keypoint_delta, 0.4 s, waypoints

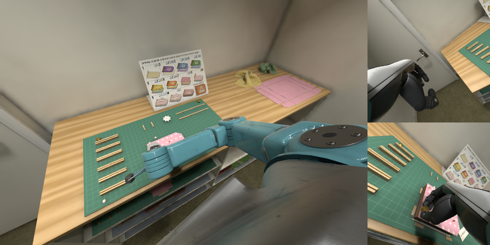R -112 512 253, 0 100 0, -28 0 96, 12, tips 15 33 124, 24 60 125, 7 61 125. L -516 164 -87, 0 100 0, 60 0 -80, 13, tips 17 -27 107, 17 -67 108, 6 -44 74. Base. Head -37 47. Camera 571, 0 73 68, 100 0 0

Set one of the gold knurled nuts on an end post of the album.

R501499501520499507479499491t500497501i500503500m500503500 L500500500498500504503500497t500500500i501500500m500500500 B500500500
